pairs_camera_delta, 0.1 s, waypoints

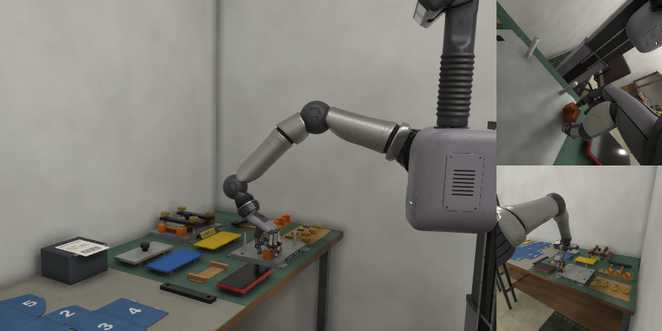R 54 239 1246, 0 99 15, 87 7 -49, 22, tips 12 15 105, 12 64 106, 5 36 61, -9 34 54. Base. Camera 1307, 2 -99 -15

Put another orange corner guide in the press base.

position x=+0 y=+0 z=+0 grip=+1 thumb thumb_x=+0 thumb_y=+0 thumb_z=+0 index index_x=+0 index_y=+0 index_z=+0 middle middle_x=+0 middle_y=+0 middle_z=+0 ring ring_x=+0 ring_y=+0 ring_z=+1 | base forward=+0 left=+0 turn_left=+0.0
